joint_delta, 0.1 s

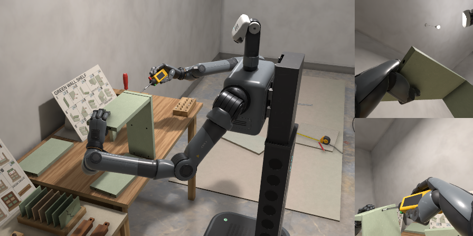R joints 14 74 -23 136 106 7 16, 517 -72 337, 19 95 -23, 79 -1 62, 36, tips 18 23 123, 26 73 125, 6 78 124, -15 69 121. L joints 21 32 34 73 143 -92 -65, 549 355 330, 29 -96 -2, 0 2 -100, 11, tips 17 -32 123, 25 -59 124, 6 -59 124, -14 -59 121. Torso joints 618. Base. Camera -268 1525 1092, 35 -80 -48, -92 -39 -1

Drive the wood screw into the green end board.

R514511487503520511488485t509554468i496461483m501480493r497499500 L497497501505502505501489t511448464i497531482m500517491r501508497 B500500500
